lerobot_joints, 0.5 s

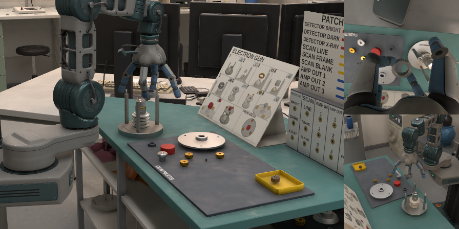R joints -32 -8 -6 111 1 75 -26, 426 276 179, 0 -1 -100, 43 90 -1, 44, tips 0 -32 156, 97 0 156, 0 32 157, -97 0 156. Torso joints 586. Base. Camera 217 -1446 625, 16 94 -29, 99 -16 2
{"j1.pos": -32.2, "j2.pos": -8.0, "j3.pos": -6.0, "j4.pos": 111.3, "j5.pos": 1.0, "j6.pos": 74.9, "j7.pos": -25.5, "grip.pos": 28, "thumb_x.pos": 0.0, "thumb_y.pos": -31.6, "thumb_z.pos": 156.1, "index_x.pos": 96.7, "index_y.pos": 0.0, "index_z.pos": 155.9, "middle_x.pos": 0.0, "middle_y.pos": 31.9, "middle_z.pos": 156.9, "ring_x.pos": -97.3, "ring_y.pos": 0.0, "ring_z.pos": 155.7, "t1.pos": 585.5, "forward.pos": 0.0, "left.pos": 0.0, "turn_left.pos": 0.0}

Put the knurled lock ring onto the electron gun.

{"j1.pos": -42.3, "j2.pos": -7.7, "j3.pos": 7.1, "j4.pos": 96.4, "j5.pos": -0.1, "j6.pos": 76.4, "j7.pos": -7.9, "grip.pos": 18, "thumb_x.pos": 0.0, "thumb_y.pos": -17.6, "thumb_z.pos": 150.4, "index_x.pos": 96.8, "index_y.pos": 0.0, "index_z.pos": 155.8, "middle_x.pos": 0.0, "middle_y.pos": 8.5, "middle_z.pos": 146.8, "ring_x.pos": -97.3, "ring_y.pos": 0.0, "ring_z.pos": 155.6, "t1.pos": 585.6, "forward.pos": 0.0, "left.pos": 0.0, "turn_left.pos": 0.0}
